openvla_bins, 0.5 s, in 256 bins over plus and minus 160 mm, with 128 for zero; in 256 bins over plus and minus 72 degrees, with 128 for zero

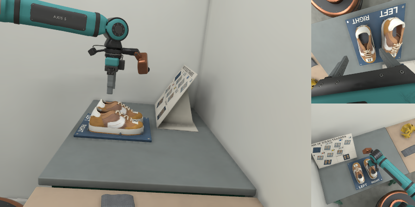R -174 -60 997, -11 96 25, -7 -25 96, 92. Camera 394, 10 -96 -24

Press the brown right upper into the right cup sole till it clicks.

done
